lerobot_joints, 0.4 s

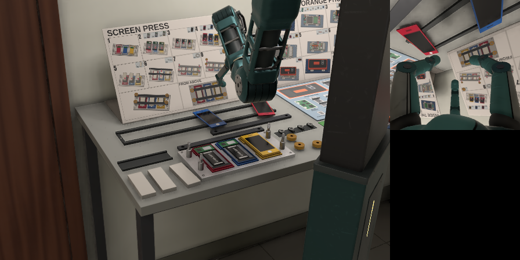R joints 44 12 105 -32 -112 -45, 353 -355 984, 35 -46 -82, 93 4 38, 67, tips 0 -42 152, 36 21 152, -36 21 152. Torso joints 802. Base. Camera -327 1005 1596, 46 -76 -46, -85 -52 1
{"j1.pos": 43.9, "j2.pos": 12.3, "j3.pos": 105.0, "j4.pos": -32.4, "j5.pos": -111.9, "j6.pos": -45.5, "grip.pos": 45, "thumb_x.pos": 0.0, "thumb_y.pos": -42.2, "thumb_z.pos": 152.3, "index_x.pos": 35.8, "index_y.pos": 20.7, "index_z.pos": 152.0, "middle_x.pos": -35.9, "middle_y.pos": 20.7, "middle_z.pos": 152.1, "t1.pos": 802.2, "forward.pos": 0.0, "left.pos": 0.0, "turn_left.pos": 0.0}

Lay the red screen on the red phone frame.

{"j1.pos": 46.4, "j2.pos": 10.7, "j3.pos": 106.1, "j4.pos": -25.0, "j5.pos": -111.3, "j6.pos": -33.3, "grip.pos": 51, "thumb_x.pos": 0.0, "thumb_y.pos": -46.2, "thumb_z.pos": 152.3, "index_x.pos": 39.8, "index_y.pos": 23.6, "index_z.pos": 152.0, "middle_x.pos": -39.9, "middle_y.pos": 22.7, "middle_z.pos": 152.1, "t1.pos": 802.1, "forward.pos": 0.0, "left.pos": 0.0, "turn_left.pos": 0.0}
